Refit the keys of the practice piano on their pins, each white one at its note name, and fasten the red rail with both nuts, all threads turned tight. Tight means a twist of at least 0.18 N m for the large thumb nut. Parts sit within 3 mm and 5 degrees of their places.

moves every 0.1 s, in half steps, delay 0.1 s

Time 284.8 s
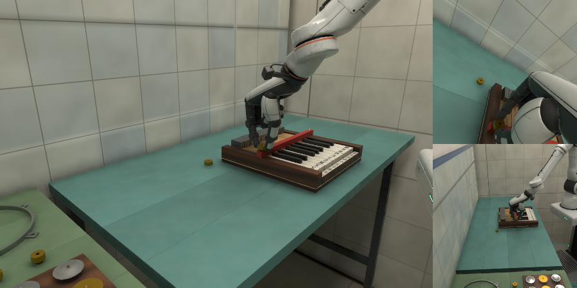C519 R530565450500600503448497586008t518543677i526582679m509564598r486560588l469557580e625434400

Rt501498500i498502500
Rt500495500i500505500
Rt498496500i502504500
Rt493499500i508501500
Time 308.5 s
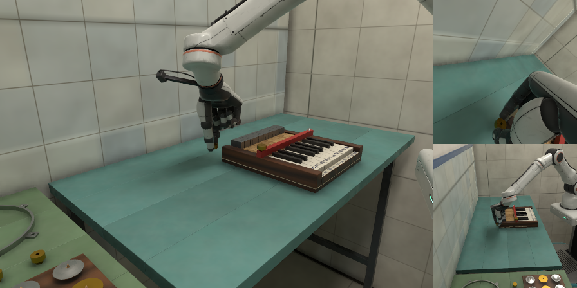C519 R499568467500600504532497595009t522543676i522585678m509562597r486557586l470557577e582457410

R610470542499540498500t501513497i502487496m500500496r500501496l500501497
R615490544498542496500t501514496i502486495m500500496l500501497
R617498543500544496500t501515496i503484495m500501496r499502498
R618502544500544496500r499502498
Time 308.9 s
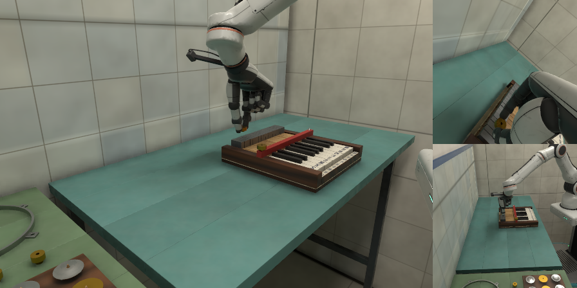C519 R522559476500600503558498581009t522544676i522585678m509563592r486558582l469559574e593449413

R615502544501542497500t501516496m500501498
R615502544501542497500i502485495r500502499
R615504544500542496500
R618504544498542496500
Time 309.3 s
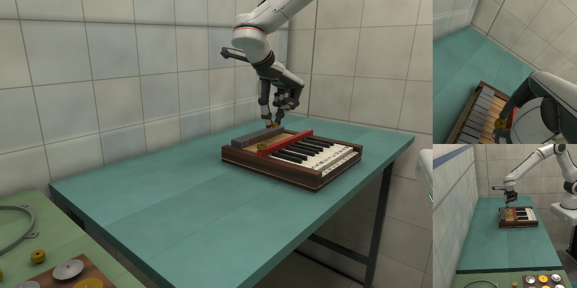C519 R547559485501600503581498559009t522544677i523585678m509564589r486560580l469559573e601445417

R610504542499540498500
R589508533501534497500
R566512525500526496500
R537514514501514497500
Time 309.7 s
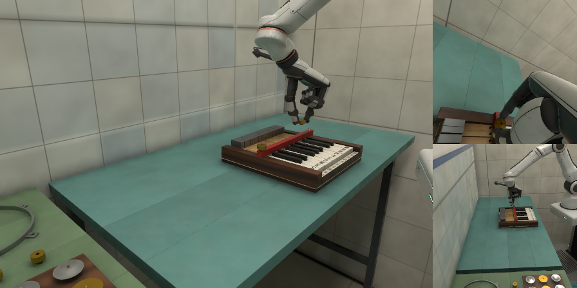C519 R570560494501600501594498534009t522544677i522585678m509564589r486561580l469559573e608443422

R517514506501506497500
hold
hold
hold
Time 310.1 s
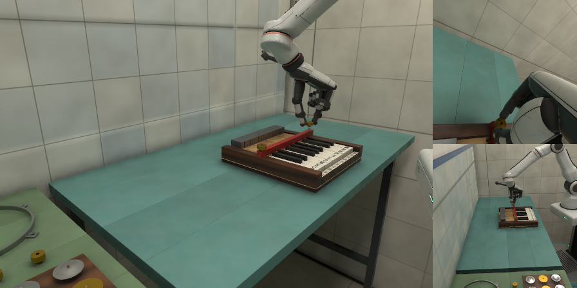C519 R575562496503600501596497527009t522544677i522585678m509564589r486561580l469559573e608444424

hold
R502504499502500499500
R504506498504500500500
R504508498
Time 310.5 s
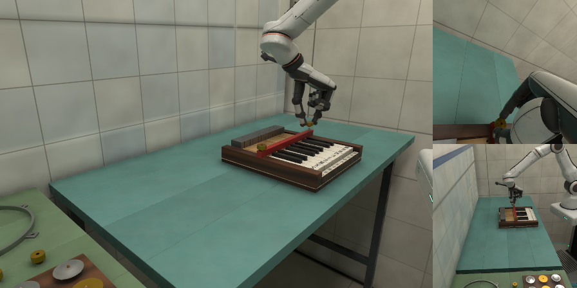C519 R575562496503600502596496527009t522544677i522585678m509564589r486561580l469559573e608444424

R502508499
R500508500
R502508499
R502508499
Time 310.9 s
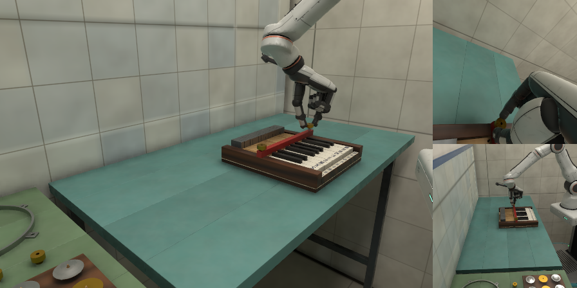C519 R576563496503600503596496527009t522544677i522585678m509564589r486561580l469559573e608444424

hold
R500504500
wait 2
Rt501514496i502486496m500500501r500500501l500500501
Rt500501499i500499499m500500502r500499502l500499502
Rt499495500i500505500m500499504r500499503l501499503
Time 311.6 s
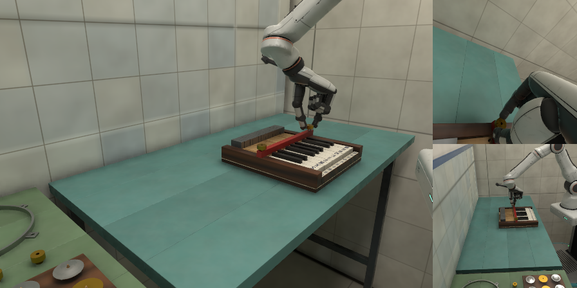C519 R576564496503600503596496527009t522544677i522585678m510564589r486561580l469559573e608444424

Rt495496500i504504500m500499504r500499503l501499503
Rt489500500i511500500m500500504r500500503
Rt484505500i515495500l500500502
Rt486509500i514492500m500500502r500500502
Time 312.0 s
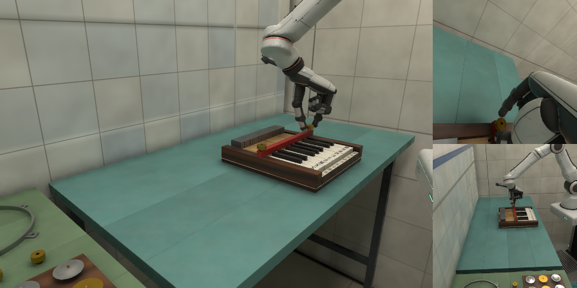C519 R576565496503600503596496527013t514541676i531588678m510563594r486560584l469558576e608444424

Rt494509500i506491499m500500502l501500502
Rt504512500i498488498r500499502
Rt511514499i493485496
Rt514510499i493489497m500500501l500500501
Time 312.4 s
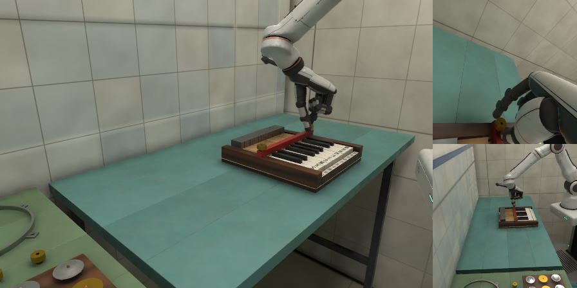C519 R576565496503600503596496527000t505550677i539578677m510563596r486560586l470558578e608444424

Rr500500501
Rt514509498i494491496m500500501
Rt513511497i494490495
Rt514512496i494490494m500500501
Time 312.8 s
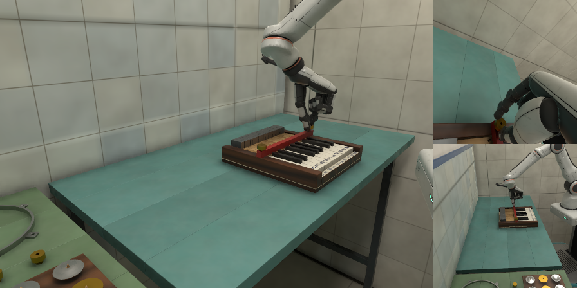C519 R576564496503600503596496527001t509549677i535578679m509563597r486559588l469558579e608444424

Rt514513495i493489494
Rt514514495i494488495l501500501
Rt513515495i495486495
Rt511517495i497485495r500500501
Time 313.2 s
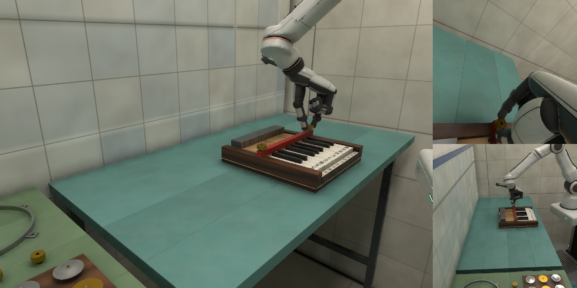C519 R576565496503600503596496527007t516545677i527583678m509563598r486559588l469558579e608444424

Rt505500500i497501500
Rt503497500i498503500
Rt502495500i499505500
Rt499496500i501503500
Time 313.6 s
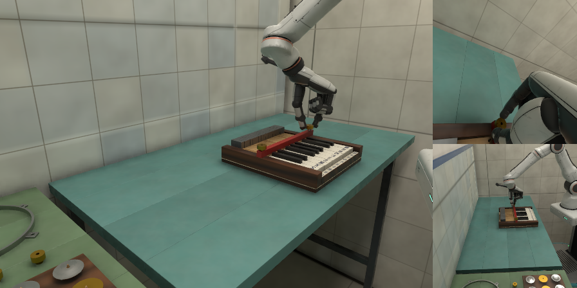C519 R576564496503600503596496527011t523543677i522587678m510563598r486559589l470558580e608444424

Rt491499500i508501500
Rt484504500i514497500
Rt482509500i516493500
Rt489510499i510491499
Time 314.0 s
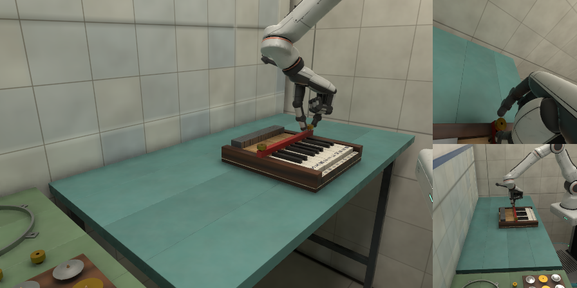C519 R576565496503600503596496527012t511542677i533587678m510563598r486559589l470558580e608444424

Rt500511499i502489498
Rt509513498i495486496
Rt512514498i492485496
Rt513509499i493490497
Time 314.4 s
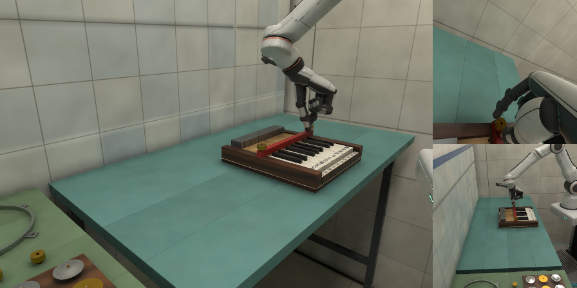C519 R576565496503600503596496527000t506551677i538577677m510563598r486559589l470558580e608444424

Rt514509499
Rt514510498i494490495
Rt515511497i494490495
Rt515512496i493489494
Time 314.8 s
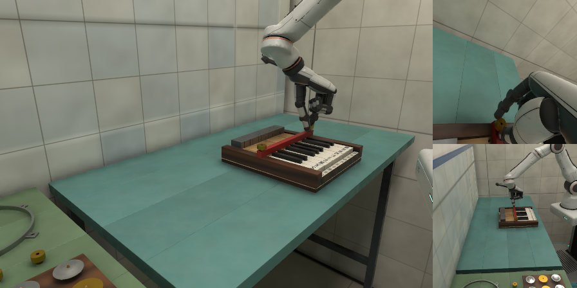C519 R576564496503600503596496527001t508549677i535579679m510563598r486559589l470558580e608444424

Rt515513495i493488494
Rt515515495i494486494
Rt512517495i496485495
hold
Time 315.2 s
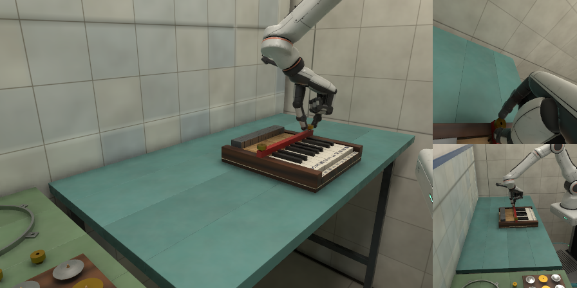C519 R576565496503600503596496527008t521544677i524584678m510563598r486559589l470558580e608444424

Rt502499499i499502500
Rt500496499i499505500
Rt499495500
Rt494497500i505503500
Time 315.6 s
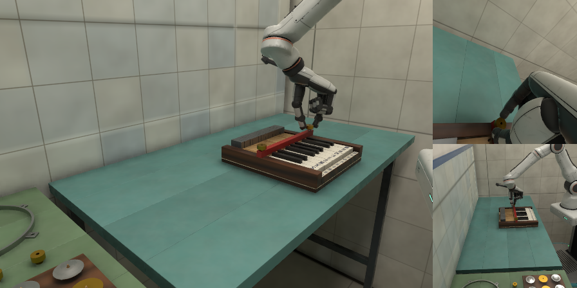C519 R576565496503600503596496527012t523542676i522588678m510563598r486559589l470558580e608444424

Rt487501500i512499500
Rt482507500i516494500
Rt485509500i514492500
Rt495510500i505490499
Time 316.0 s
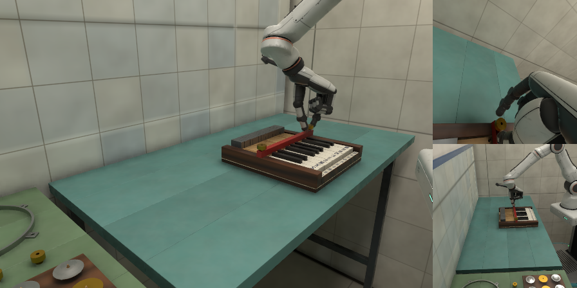C519 R576565496503600503596496527009t507544677i537585678m510563598r486559589l470558580e608444424

Rt506513499i497487497
Rt512515498i492485495
Rt514509499i494490497
Ri494491497
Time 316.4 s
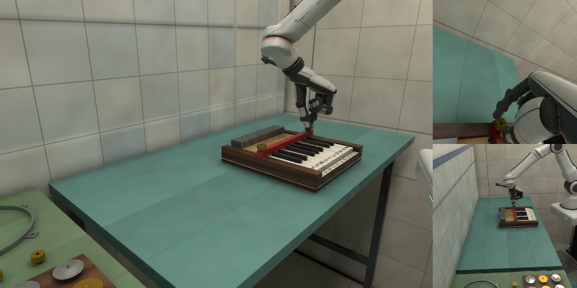C519 R576565496503600503596496527000t506552677i538576677m510563598r486559589l470558580e608444424

Rt513509498i494491496
Rt514510497i494490495
Rt514511496i493489494
Rt515513496i493489495
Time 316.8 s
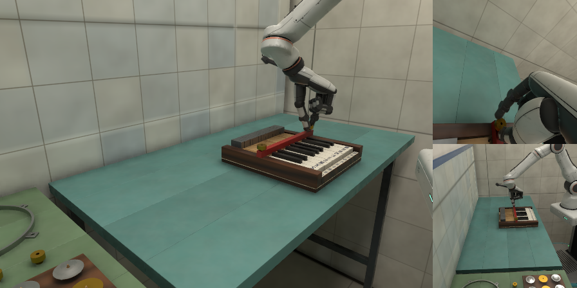C519 R576564496503600503596496527002t509549677i534580678m510563598r486559589l470558580e608444424

Rt515514496i494487495
Rt514516495i496486495
Ri498485495
Rt504500499i497501500
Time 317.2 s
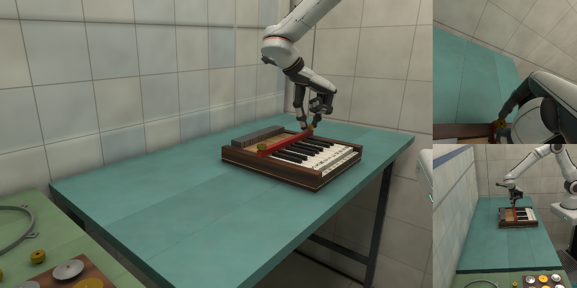C519 R576565496503600503596496527008t520544677i524584678m510563598r486559589l470558580e608444424

Rt502497500i498504500
Rt501496500i499505500
Rt497497500i502503500
Rt490499500i509500500
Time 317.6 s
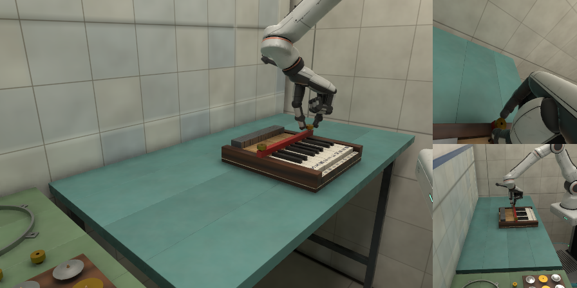C519 R576564496503600503596496527013t523542677i522588678m510563598r486559589l470558580e608444424

Rt483504500i515495500
Rt483508500i515492500
Rt491510499i509491499
Rt502512499i500489498
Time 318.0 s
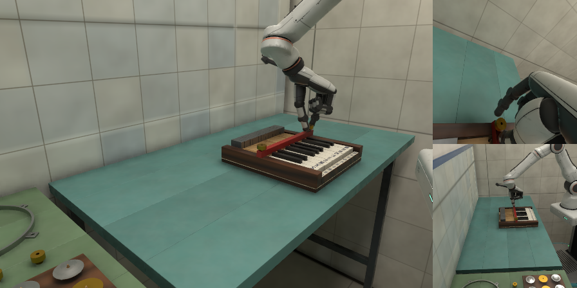C519 R576565496503600503596496527007t504545677i539583679m510563598r486559589l470558580e608444424

Rt510514498i493486496
Rt512514498i492486495
Rt513509499i494490496
Rt514509499i495490496
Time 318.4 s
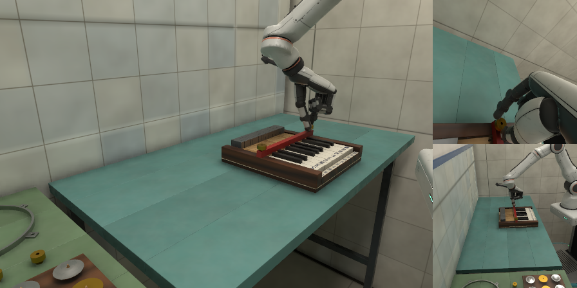C519 R576564496503600503596496527000t506551677i537578678m510563598r486559589l470558580e608444424

Rt515510498i494490496
Rt515511497i493489495
Rt515512496i493488494
Rt515514495i494487494
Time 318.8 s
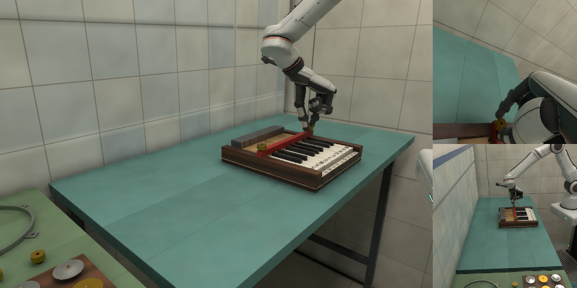C519 R576564496503600503596496527005t512546677i531582679m510563598r486559589l470558580e608444424

Rt513516494i495486494
Rt511517495i497485495
hold
Rt501498500i498503500
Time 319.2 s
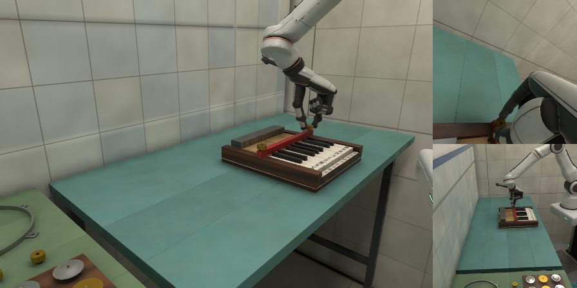C519 R576565495503600503596496527008t523545677i523584678m510563598r486559589l470558580e608444424

Rt501495500i499505500
Rt499495500
Rt493498500i506502500
Rt485503500i513498500
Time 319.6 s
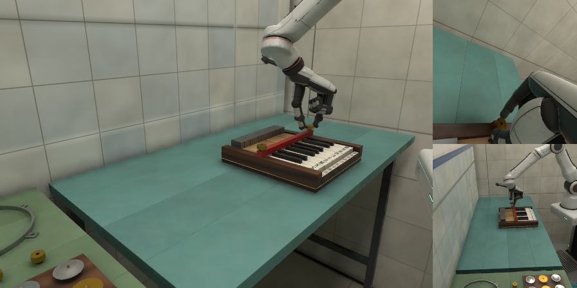C519 R576564496503600503596496527014t524541677i522588678m510563598r486559589l470558580e608444424

Rt482508500i517493500
Rt487509500i512492500
Rt497510499i503490498
Rt507513498i495487496
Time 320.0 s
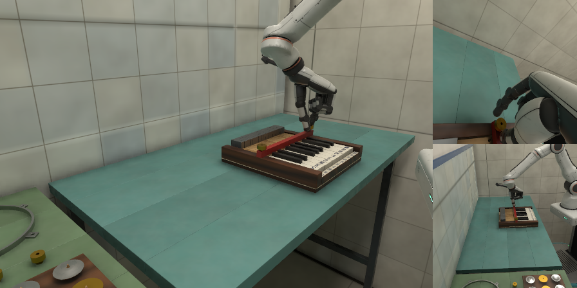C519 R576565496503600503596496527003t504548677i540582678m510563598r486559589l470558580e608444424

Rt512515497i492485495
Rt513509499i494490497
Rt514509499
Rt514509498i495491496
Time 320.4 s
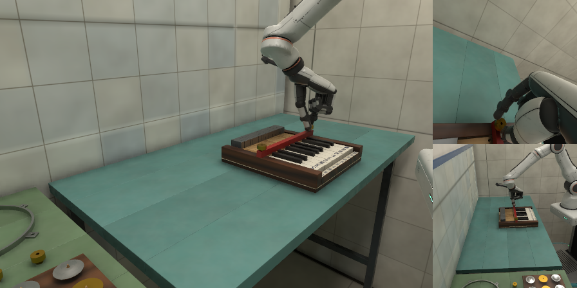C519 R576565496503600503596496527000t506551677i536577678m510563598r486559589l470558580e608444424

Rt514510497i493490495
Rt515511496i493490495
Rt515513496i493488495
Rt514515496i494487495
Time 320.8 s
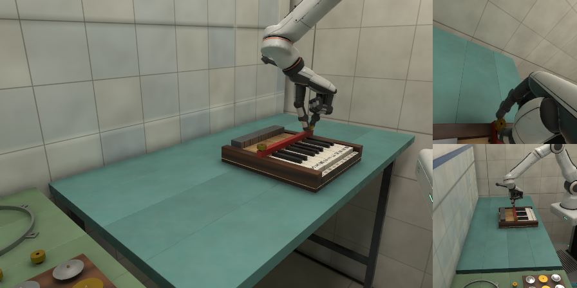C519 R576565496503600503596496527005t512546677i530582678m510563598r486559589l470558580e608444424

Rt513516495
Rt512517495i498485495
Rt505499499i498501500
Rt503496500i498504500
